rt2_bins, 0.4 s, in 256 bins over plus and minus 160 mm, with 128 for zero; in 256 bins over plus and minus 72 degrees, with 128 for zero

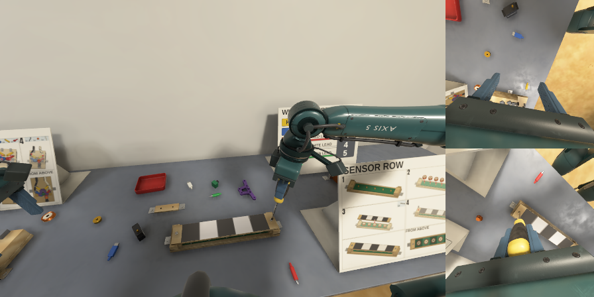R 367 -211 191, 0 1 -100, -76 65 1, 29. L 328 386 212, 0 0 -100, -100 0 0, 80. Base. Head -8 34. Camera 116 -12 519, 82 -11 -56, -14 -99 0

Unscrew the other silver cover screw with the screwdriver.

0 129 127 134 129 128 125 255 128 128 128 128 128 128 69 128 128 128 128 128
